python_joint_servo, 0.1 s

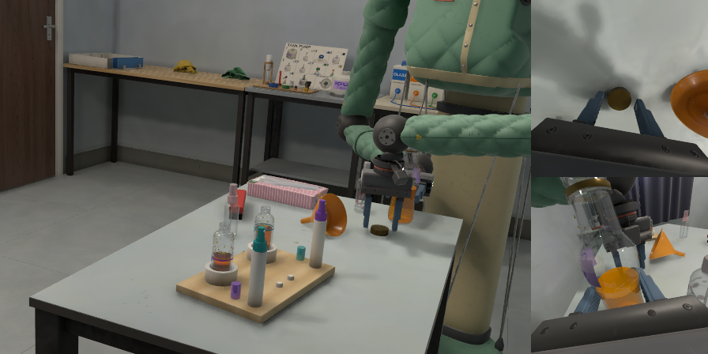R joints -15 21 -52 118 106 36 76, 442 74 72, 93 35 -13, 36 -93 0, 58. L joints 49 39 -88 113 51 -81 113, 552 86 24, -1 0 -100, 59 -81 0, 54. Torso joints 796. Base. Camera 1727 757 449, -73 -64 -25, -67 73 9
right.servo_j([-0.257, 0.372, -0.914, 2.053, 1.854, 0.621, 1.329])
right.gripper.move(0.058)
left.servo_j([0.852, 0.682, -1.529, 1.973, 0.892, -1.418, 1.965])
left.gripper.move(0.054)
torso.move(0.796)
base.move(0.000, 0.000, 0.000)

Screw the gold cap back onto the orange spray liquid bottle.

right.servo_j([-0.257, 0.372, -0.914, 2.054, 1.857, 0.621, 1.326])
right.gripper.move(0.054)
left.servo_j([0.842, 0.679, -1.532, 1.960, 0.881, -1.407, 1.961])
